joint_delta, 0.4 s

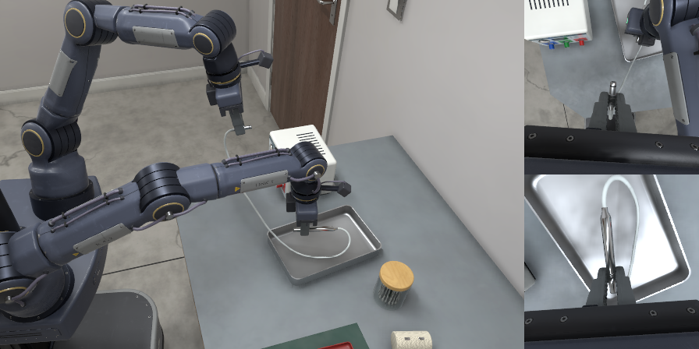R joints -18 74 -6 26 -14 82 23, 685 -43 74, 7 2 -100, -9 -100 -2, 11. L joints -30 33 5 58 -26 89 31, 531 42 330, 21 -1 -98, -2 -100 1, 9. Torso joints 451. Camera 483 -773 952, 9 72 -68, 99 -10 3

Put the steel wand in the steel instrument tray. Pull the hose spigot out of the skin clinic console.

R500500500500500499500489 L475460510570512508525491
